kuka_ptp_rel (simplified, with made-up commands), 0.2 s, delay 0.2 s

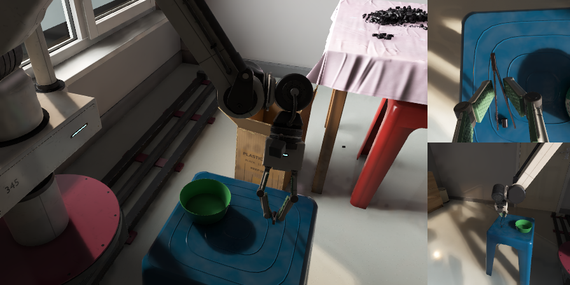R joints -12 48 146 -30 93 -87, 690 18 554, 6 -50 -87, -99 -14 1, 16. Torso joints 37. Base. Camera 741 -491 1097, -28 76 -59, 94 34 0

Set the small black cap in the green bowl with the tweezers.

GRIP(15.4)
